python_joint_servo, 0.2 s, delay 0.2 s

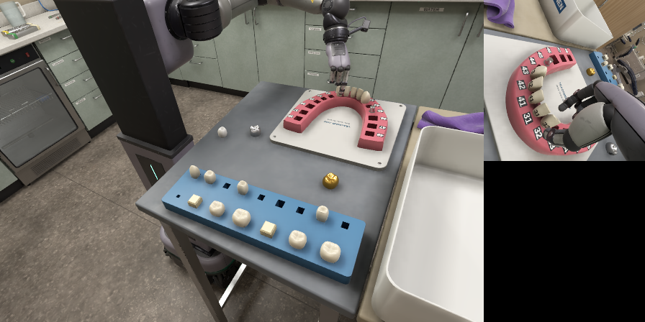R joints 91 0 -86 116 66 -59 45, 171 -517 69, 1 1 -100, -89 -45 -2, 19, tips 13 17 104, 13 61 106, 6 36 55, -9 35 50. Torso joints 772. Base. Camera -553 -708 477, 58 46 -67, 52 -84 -13
arm.servo_j([1.582, 0.001, -1.506, 2.021, 1.158, -1.028, 0.782])
arm.gripper.move(0.019)
arm.move_thumb(0.013, 0.017, 0.104)
arm.move_index(0.013, 0.061, 0.106)
arm.move_middle(0.006, 0.036, 0.055)
arm.move_ring(-0.009, 0.035, 0.050)
torso.move(0.772)
base.move(0.000, 0.000, 0.000)

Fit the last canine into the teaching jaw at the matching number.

arm.servo_j([1.659, 0.106, -1.579, 2.146, 1.174, -0.971, 0.562])
arm.gripper.move(0.021)
arm.move_thumb(0.013, 0.015, 0.104)
arm.move_index(0.012, 0.063, 0.106)
arm.move_middle(0.006, 0.037, 0.062)
arm.move_ring(-0.008, 0.034, 0.055)
torso.move(0.776)
